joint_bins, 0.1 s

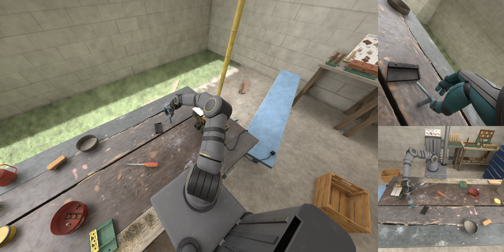R joints 59 62 49 82 -31 24 -29, 584 -172 891, 0 0 -100, 97 25 0, 22, tips 13 22 104, 20 57 105, 5 57 105. Torso joints 593. Base. Head -38 52. Camera -1 111 1559, 49 -39 -78, -62 -78 0

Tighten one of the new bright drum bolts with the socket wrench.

126 129 125 128 127 125 130 67 128 128 128 128 128 128 128 128 128 128 128 128 128 128 128
